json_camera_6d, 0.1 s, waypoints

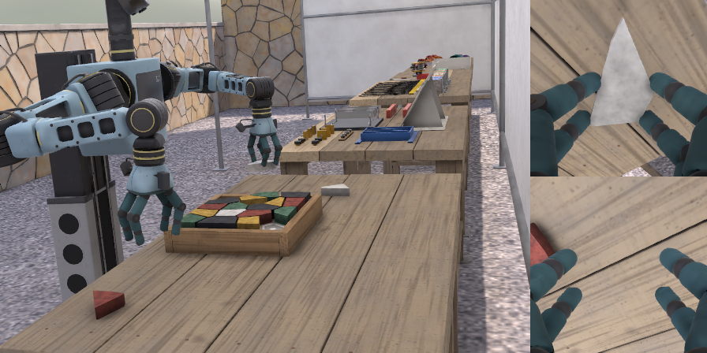R -217 105 1273, 0 97 22, 71 -16 69, 65, tips 19 -41 131, 19 40 131, -19 41 131, -19 -41 131. L 0 -50 2030, 7 98 21, -54 -14 83, 36, tips 19 31 131, 19 -21 131, -19 -32 131, -19 25 131. Base. Camera 464, -7 -98 -21
{"right": {"position": [-0.217, 0.105, 1.273], "rotation": [-0.709, -0.155, 0.688, 0.706, -0.161, 0.690], "gripper": 0.065, "thumb": [0.019, -0.041, 0.131], "index": [0.019, 0.040, 0.131], "middle": [-0.019, 0.041, 0.131], "ring": [-0.019, -0.041, 0.131]}, "left": {"position": [0.000, -0.050, 2.030], "rotation": [-0.838, 0.169, -0.519, -0.542, -0.140, 0.829], "gripper": 0.036, "thumb": [0.019, 0.031, 0.131], "index": [0.019, -0.021, 0.131], "middle": [-0.019, -0.032, 0.131], "ring": [-0.019, 0.025, 0.131]}, "base": [0.000, 0.000, 0.000]}

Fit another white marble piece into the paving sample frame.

{"right": {"position": [-0.284, 0.156, 1.191], "rotation": [-0.250, -0.189, 0.950, 0.966, -0.111, 0.233], "gripper": 0.065, "thumb": [0.019, -0.041, 0.131], "index": [0.019, 0.041, 0.131], "middle": [-0.019, 0.041, 0.131], "ring": [-0.019, -0.041, 0.131]}, "left": {"position": [-0.006, -0.070, 1.962], "rotation": [-0.999, 0.030, -0.018, -0.024, -0.186, 0.982], "gripper": 0.022, "thumb": [0.019, 0.027, 0.130], "index": [0.019, -0.012, 0.128], "middle": [-0.019, -0.022, 0.129], "ring": [-0.019, 0.015, 0.129]}, "base": [0.000, 0.000, 0.000]}
